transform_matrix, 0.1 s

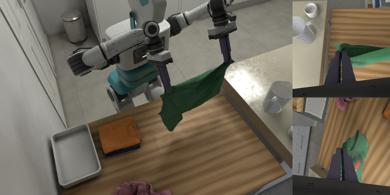R 451 -123 1200, 54 -3 -84, -84 5 -54, 4. L 473 220 1201, 53 -3 -85, -6 -100 0, 4. Base. Camera 938 -565 1952, -52 35 -78, 58 82 -2
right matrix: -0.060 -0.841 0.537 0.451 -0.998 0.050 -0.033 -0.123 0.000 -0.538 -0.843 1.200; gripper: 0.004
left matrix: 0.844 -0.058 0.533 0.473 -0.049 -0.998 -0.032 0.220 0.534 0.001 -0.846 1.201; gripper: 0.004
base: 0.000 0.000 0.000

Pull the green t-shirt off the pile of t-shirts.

right matrix: -0.058 -0.841 0.537 0.452 -0.998 0.048 -0.033 -0.123 0.002 -0.538 -0.843 1.200; gripper: 0.000
left matrix: 0.844 -0.062 0.533 0.475 -0.052 -0.998 -0.034 0.220 0.534 0.001 -0.846 1.201; gripper: 0.006
